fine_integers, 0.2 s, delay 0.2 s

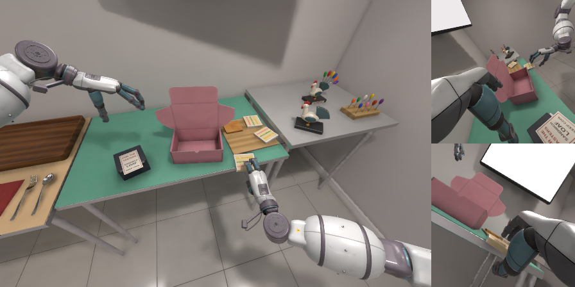R 591 -217 12, 80 -1 -61, 61 -1 80, 72, tips 22 11 153, 30 104 155, 6 104 155. L 775 272 268, 4 -17 -98, -23 96 -18, 119, tips 21 14 152, 30 -130 154, 6 -130 154. Base. Head -8 46. Camera 200 -11 635, 69 -10 -72, -14 -99 0
59138,-21675,1174,16799,16569,8194,7216,2154,1138,15348,2959,10376,15459,569,10413,15456,77456,27215,26789,-3709,30869,-2737,11900,2137,1350,15194,2994,-12959,15360,582,-13011,15448,0,0,0,-1388,7989

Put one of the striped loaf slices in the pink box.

61112,-21803,1141,16802,16496,8188,5132,2158,2260,15349,2957,9228,15460,571,9169,15459,77458,27212,26791,-3709,30869,-2738,11900,2137,1349,15195,2994,-12957,15361,582,-13009,15449,11,-6,3,-1377,7989
